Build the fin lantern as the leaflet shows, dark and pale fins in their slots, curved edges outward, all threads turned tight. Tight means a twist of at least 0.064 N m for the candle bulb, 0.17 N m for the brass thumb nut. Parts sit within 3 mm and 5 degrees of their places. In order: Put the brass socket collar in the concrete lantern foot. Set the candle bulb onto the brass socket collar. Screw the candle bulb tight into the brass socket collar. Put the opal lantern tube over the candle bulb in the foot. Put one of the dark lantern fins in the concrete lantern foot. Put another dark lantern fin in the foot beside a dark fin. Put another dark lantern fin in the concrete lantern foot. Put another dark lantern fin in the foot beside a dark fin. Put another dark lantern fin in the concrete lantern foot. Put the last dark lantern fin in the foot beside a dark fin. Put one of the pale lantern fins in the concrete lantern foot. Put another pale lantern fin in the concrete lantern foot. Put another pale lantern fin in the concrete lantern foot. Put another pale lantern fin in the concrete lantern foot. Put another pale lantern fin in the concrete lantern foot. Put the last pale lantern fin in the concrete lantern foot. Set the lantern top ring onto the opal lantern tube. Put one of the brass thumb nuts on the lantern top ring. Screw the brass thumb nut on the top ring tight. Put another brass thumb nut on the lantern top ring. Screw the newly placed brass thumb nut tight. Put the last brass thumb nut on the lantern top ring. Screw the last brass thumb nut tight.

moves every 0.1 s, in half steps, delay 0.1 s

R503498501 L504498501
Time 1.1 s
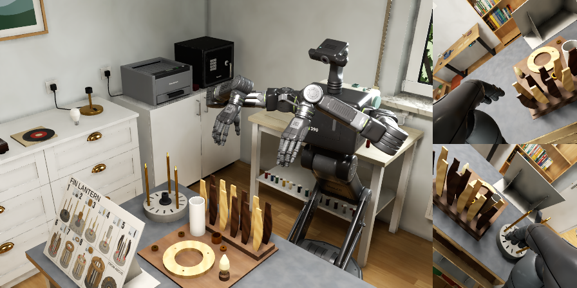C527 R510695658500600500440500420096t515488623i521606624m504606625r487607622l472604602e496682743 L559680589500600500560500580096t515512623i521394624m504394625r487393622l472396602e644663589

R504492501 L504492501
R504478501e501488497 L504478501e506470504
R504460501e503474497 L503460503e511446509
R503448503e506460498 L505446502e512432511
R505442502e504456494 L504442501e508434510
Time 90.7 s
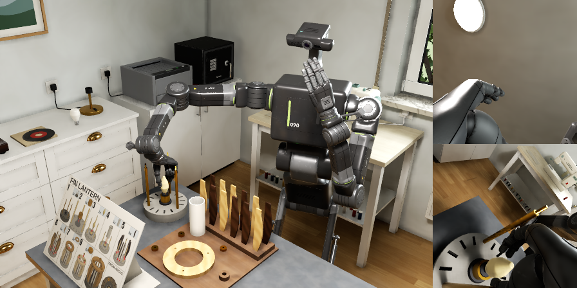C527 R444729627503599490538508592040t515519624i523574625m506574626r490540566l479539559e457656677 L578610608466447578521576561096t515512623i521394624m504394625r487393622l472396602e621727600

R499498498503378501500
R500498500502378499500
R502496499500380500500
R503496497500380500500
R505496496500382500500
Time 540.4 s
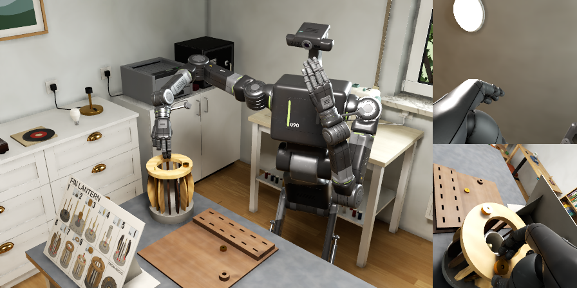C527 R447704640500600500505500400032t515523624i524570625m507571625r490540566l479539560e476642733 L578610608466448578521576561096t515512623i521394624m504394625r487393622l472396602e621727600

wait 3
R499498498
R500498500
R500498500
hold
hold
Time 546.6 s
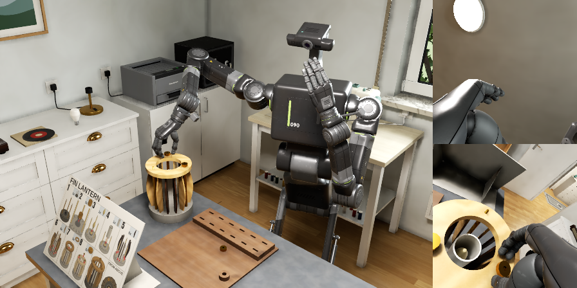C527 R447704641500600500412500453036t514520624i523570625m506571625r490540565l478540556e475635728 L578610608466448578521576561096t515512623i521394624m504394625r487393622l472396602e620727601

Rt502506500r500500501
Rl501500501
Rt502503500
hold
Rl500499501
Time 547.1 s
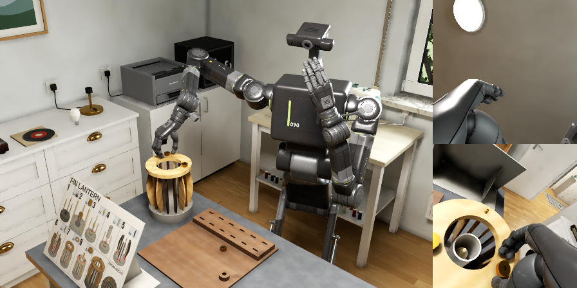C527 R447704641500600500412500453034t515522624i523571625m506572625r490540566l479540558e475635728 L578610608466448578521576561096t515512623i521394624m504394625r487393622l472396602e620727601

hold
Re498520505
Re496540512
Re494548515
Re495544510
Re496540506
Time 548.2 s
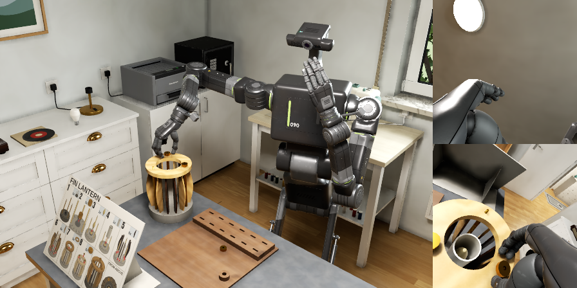C527 R447704640500600500412500453034t515522624i523571625m506572625r490540566l478539559e473651731 L578610608466448578521576561096t515512623i521394624m504394625r487393622l472396602e621727600

Re497532499
Re498534501
Re500536500 Le499502498
Re501534497
Re501532496
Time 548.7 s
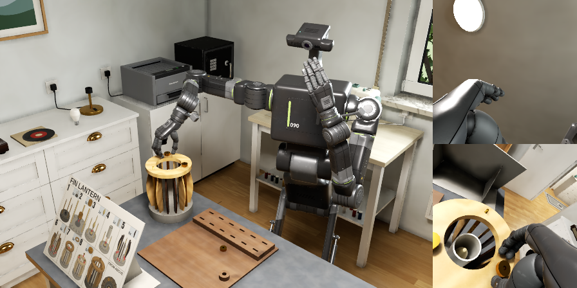C527 R447704641500600500412500453034t515522624i523571625m506572625r490540566l478539559e473659731 L578610608466448578521576561096t515512623i521394624m504394625r487393622l472396602e621728600

Re501532497 Le501500502
Re501534497
Re501534497
Re502538493
Re502538493
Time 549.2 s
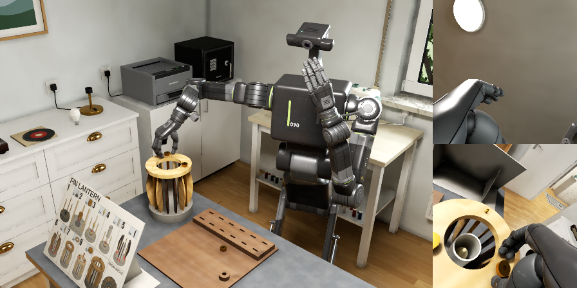C527 R447704640500600500412500453034t515522624i523571625m506572625r490540566l478539559e473670730 L578610608466448578521576561096t515512623i521394624m504394625r487393622l472396602e621727600

Re502534493
hold
hold
hold
R503468497
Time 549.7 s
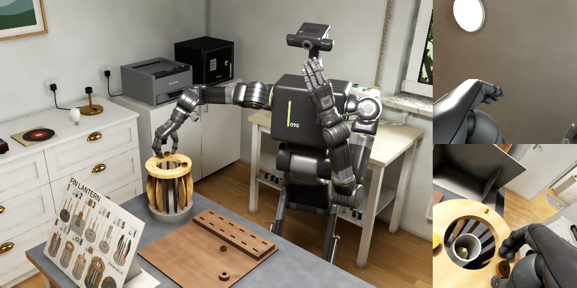C527 R447704641500600500412500453034t515522624i523571625m506572625r490540566l478539559e473674729 L578610608466448578521576561096t515512623i521394624m504394625r487393622l472396602e621727600

R509442489
R528446459500502500500
R551470427500504500500i500501500
R564488408500504500500
R564496404500506500500
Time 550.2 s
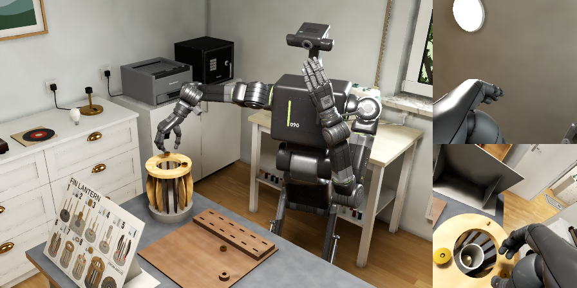C527 R452695633500600500411500454034t515522624i523571625m506572625r490540566l478539559e467666721 L578610609466448578521576561096t515512623i521394624m504394625r487393622l472396602e621727600

R565500406
R565500406500506500500t500499500m500501500e472418381
R565498408e485418376
R565496408500506500500e497422374
R567498407
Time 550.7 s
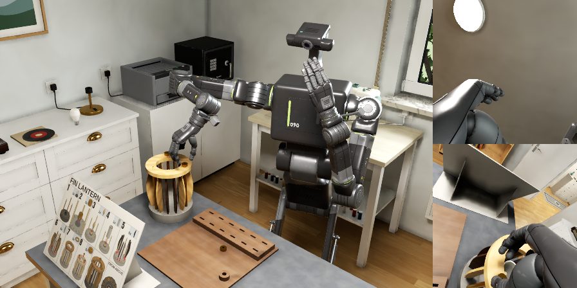C527 R469695607499600500409500459036t515521624i523572625m506572625r490540566l478539559e458641685 L578610608466447578521576561096t515512623i521394624m504394625r487393622l472396602e621727601

R565500406500504500500
R564504408498506501500
R564514410497506499500
R561536418497506499500e536492390
R552560429500504500500i500501500
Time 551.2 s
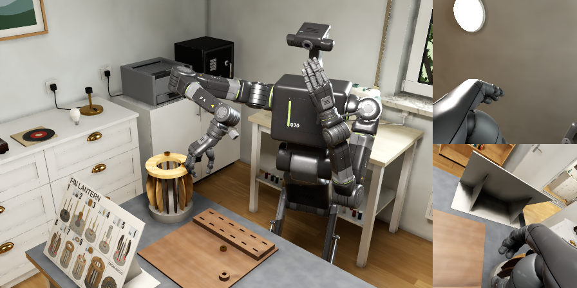C527 R484696586500600500407500463036t515521624i523572625m506572625r490540566l478539559e463634659 L578610608466447578521576561096t515512623i521394624m504394625r487393622l472396602e621727600

R542578443500504500500
R535590454498506501500
R531596460498506501500e529548431
R531598460t500499500m500501500e532552434
R531598460500504500500e537552436
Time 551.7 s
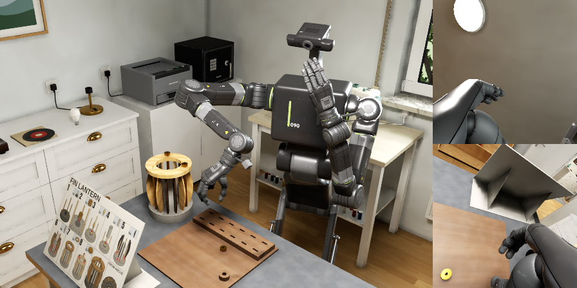C527 R494717571500600501405500468036t515521624i523573625m506573625r490540566l478539559e472642637 L578610608466448578521576561096t515512623i521394624m504394625r487393622l472396602e621727600

R531600462498506501500
R527596463498506501500
R525588468
R516572480e530546471
R510552492 Le501500502
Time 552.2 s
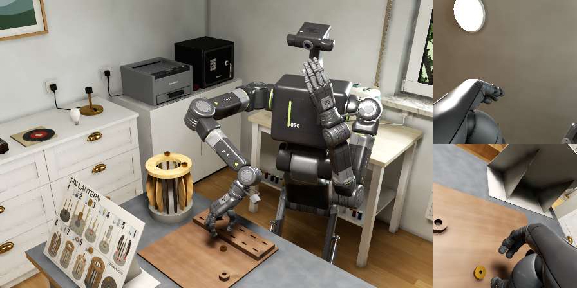C527 R501742561500600501404500471038t515520624i523573625m506573625r490540566l478539559e482657622 L578610607466447578521576561096t515512623i521394624m504394625r487393622l472396602e621727600

R504526499
hold
hold
hold
R501498502500502500500
hold
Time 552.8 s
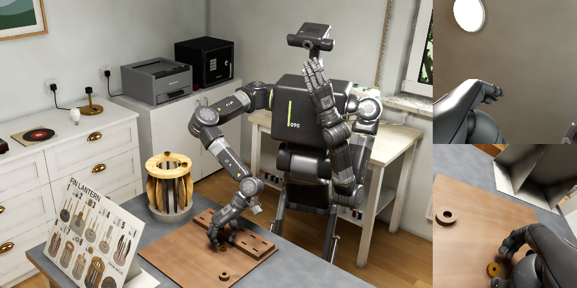C527 R502749560500600500404500471038t515520624i523573625m506573625r490540566l478539559e484662620 L578610608466448578521576561096t515512623i521394624m504394625r487393622l472396602e621727600

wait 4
R501496504
hold
R501496502
hold
hold
R503516501
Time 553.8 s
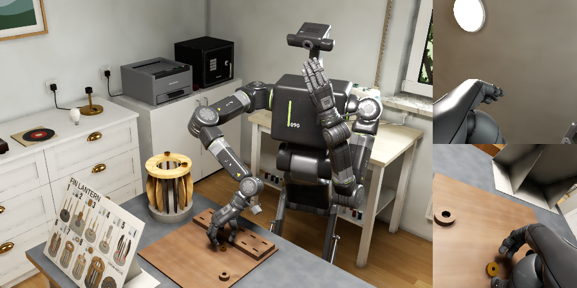C527 R502749560500600500404500472038t515520624i523573625m506573625r490540566l478539559e484661620 L578610608466447578521576561096t515512623i521394624m504394625r487393622l472396602e621727600

R504532501
R503538501
R502532499
R501518502
hold
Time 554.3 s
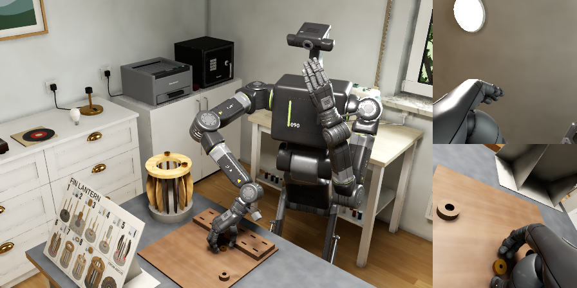C527 R502756560500600501404500472038t515520624i523573625m506573625r490540566l478539559e486666620 L578610608466447578521576561096t515512623i521394624m504394625r487393622l472396602e621727600

R501498502
Rt500503500i500498500m500498500
Rt500505500i500495500m500496500
Rt500505500m500496500
Rt500504500i500495500m500496500
Rt500504500i500495500m500496500
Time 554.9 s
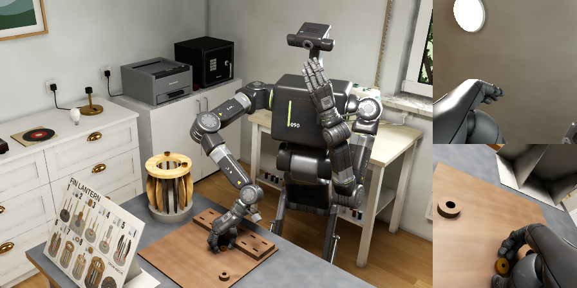C527 R502757560500600500404500472030t515524624i523569625m506570625r490540566l478539559e486667620 L578610608466447578521576561096t515512623i521394624m504394625r487393622l472396602e621727600

Rt500504500i500495500m500496500
Rt500504500i500495500m500496500
Rt500504500i500495500m500496500
Rt500504500i500495500m500496500
Rt499500500i500499500m501500500
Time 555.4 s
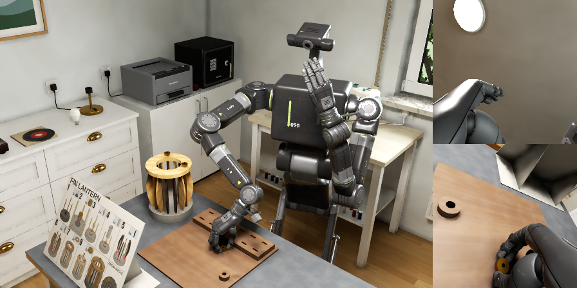C527 R502757560500600500404500472019t515529625i524562626m506564625r490540566l478539559e486667620 L578610608466447578521576561096t515512623i521394624m504394625r487393622l472396602e621727600

Rt500505498i500498499m500498499r500500499
Rt501511497i499496498m500496498r500500497l501500498
R501496502t502515496i499494498m499494498
R501482502i499494498r500500497l501501497e499484498
R501466502i499493498m500493497r500500497
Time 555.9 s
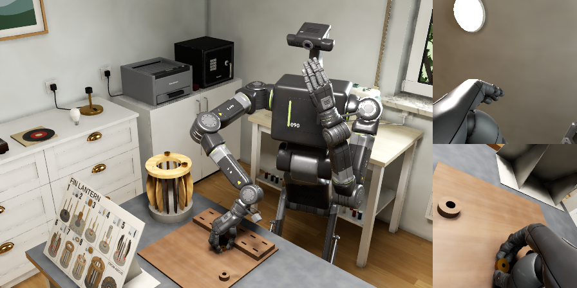C527 R502757560500600500404500472016t515531624i524561625m506564625r490540564l479539558e486667620 L578610608466447578521576561096t515512623i521394624m504394625r487393622l472396602e621727600

R503460501m500492497r500500497l501500498
R503464501r500500497l500500498
R502476499t501513496r500500497l500500498
hold
Rm500493498r500501497l500501498
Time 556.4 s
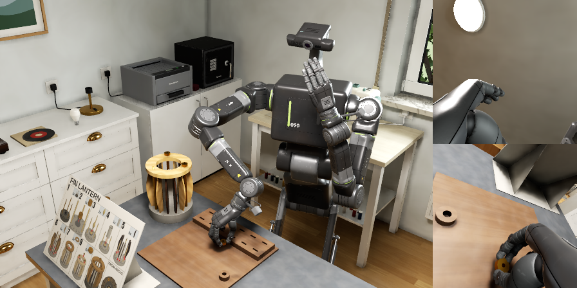C527 R502750560500600500404500472016t516531624i524561625m506563625r490540560l479540554e484662620 L578610608466448578521576561096t515512623i521394624m504394625r487393622l472396602e621727600

hold
hold
R498468505500490500500r500501498l500501498
R492436509500478500500
R481406517498458501500e447428556
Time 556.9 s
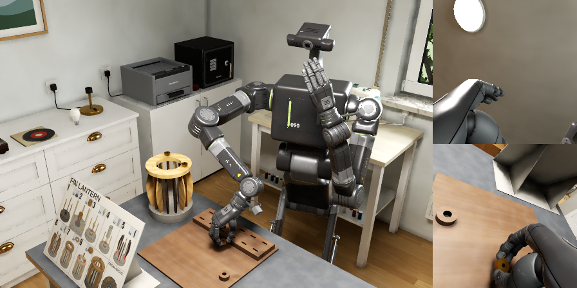C527 R502746560500600500405500468016t516531624i524561625m507564625r490541557l478541552e481658623 L578610607466447578521576561096t515512623i521394624m504394625r487393622l472396602e621727600

R475398526500438500500m499493497r500502499e438418578
R470392529500426500500e430422604
R468392530500424500500e435436618
R468392530500424500500e445448623
R470394529502424499500e456458623
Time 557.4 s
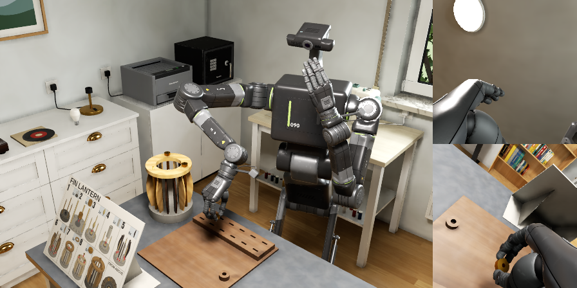C527 R495720566500600500437499422015t516531624i524561625m506563625r490543556l478542551e466640648 L578610608466448578521576561096t515512623i521394624m504394625r487393622l472396602e621727600

R469398528502426499500e468470615
R469406528500430500500e478482601
R464418531500432500500
R460436537500434500500
R452448540500434500500
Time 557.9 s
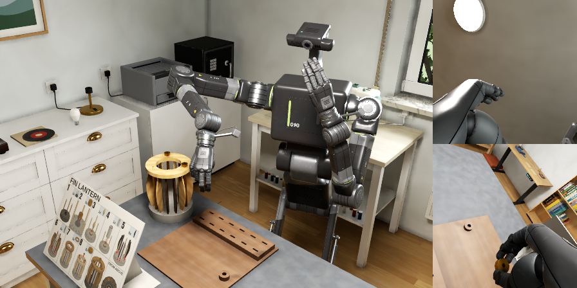C527 R487699573500600500489500401015t516531624i524561625m506563625r490543556l478542551e460636669 L578610608466448578521576561096t515512623i521394624m504394625r487393622l472396602e621727600

R442466547500434500500
R435484556502434499500
R427496563503430501500
R422498567501426502500
R417496571500424500500
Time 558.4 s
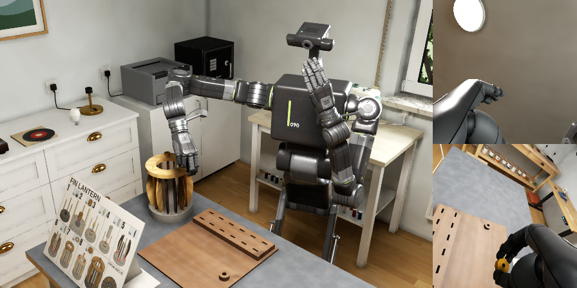C527 R471692586500600500545500411015t516531624i524561625m506563625r490543556l478542551e458644683 L578610608466448578521576561096t515512623i521394624m504394625r487393622l472396602e621727600

R417496573500424500500
R415494574502422499500
R415492574503420501500e501492455
R418488570503424501500e503488446
R425488566503428501500e504488439
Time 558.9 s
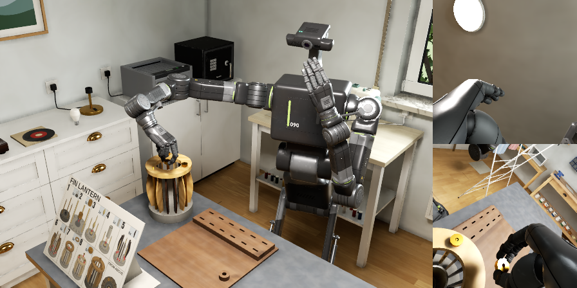C527 R449691604500600499591499458015t516531624i524561625m506563625r490543556l478542551e457647680 L578610608466448578521576561096t515512623i521394624m504394625r487393622l472396602e621727600

R442500552503444501500
R468520530505468502500t500513496
R490524514505486502500
R499516504
hold
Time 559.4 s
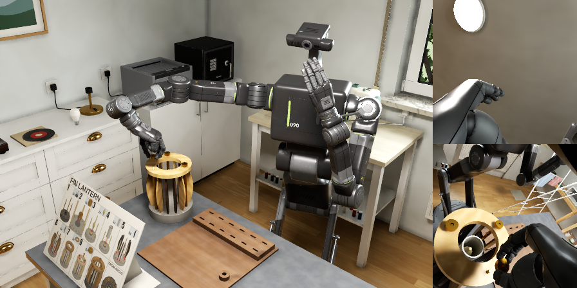C527 R436693615501600499600499496015t515531624i524561625m506563625r490543556l478542551e458647671 L578610608466448578521576561096t515512623i521394624m504394625r487393622l472396602e621727600

hold
hold
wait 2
R504496501
hold
hold
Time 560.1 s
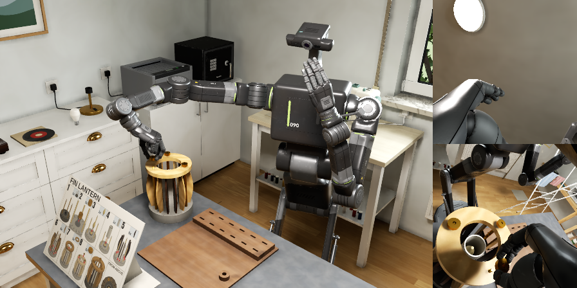C527 R436694615500600500600500496015t515531624i524561625m506563625r490543556l478542551e458647671 L578610608466448578521576561096t515512623i521394624m504394625r487393622l472396602e621727600

hold
R505512502
R508528504
R506534504
R503526503
R503518501
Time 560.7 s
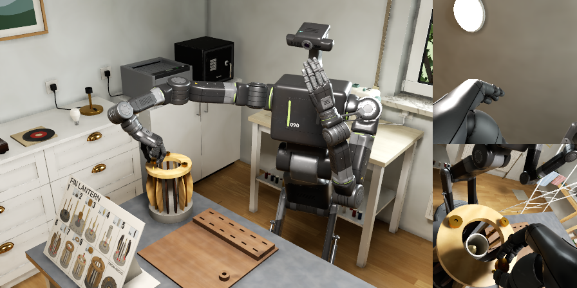C527 R437698615500600500600500496015t515531624i524561625m506563625r490543556l478542551e458649672 L578610608466448578521576561096t515512623i521394624m504394625r487393622l472396602e621727600

R504512501
hold
hold
R502502499
hold
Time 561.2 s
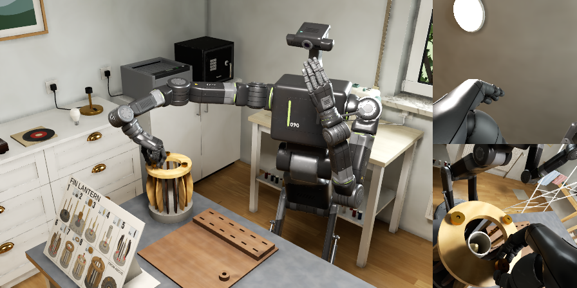C527 R437701615500600500600500496015t515531624i524560625m506563625r490543556l478542551e457650672 L578610608466448578521576561096t515512623i521394624m504394625r487393622l472396602e621727600

hold
R502500499
R502496499
hold
R501498497
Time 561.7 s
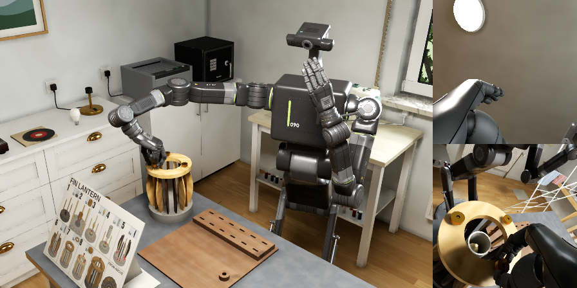C527 R437701615500600500600500496015t515531624i524560625m506563625r490543556l478542551e457650672 L578610608466448578521576561096t515512623i521394624m504394625r487393622l472396602e621727600

R500498500
hold
R501498504
hold
R504498505
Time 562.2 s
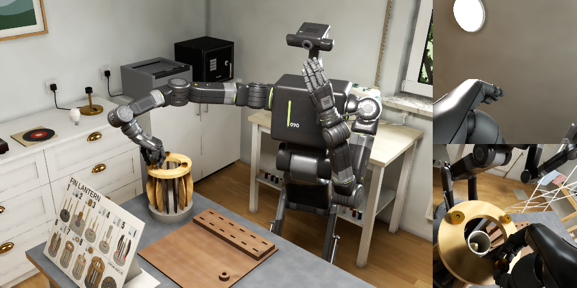C527 R436701615500600500600500496015t515531624i524560625m506563625r490543556l478542551e457650672 L578610608466448578521576561096t515512623i521394624m504394625r487393622l472396602e621727600

R506498504
R507498502
hold
R506498500
R506498498
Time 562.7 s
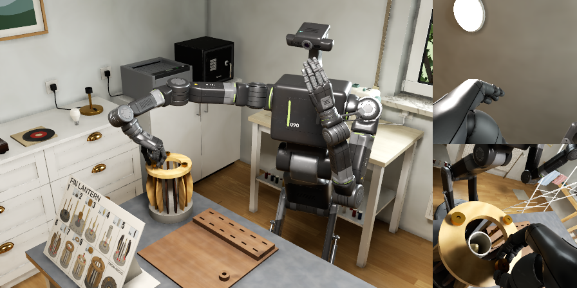C527 R437701615500600500600500496015t515531624i524560625m506563625r490543556l478542551e457650673 L578610608466448578521576561096t515512623i521394624m504394625r487393622l472396602e621727600

hold
R503498497
R501498497
R501500497
R499500498
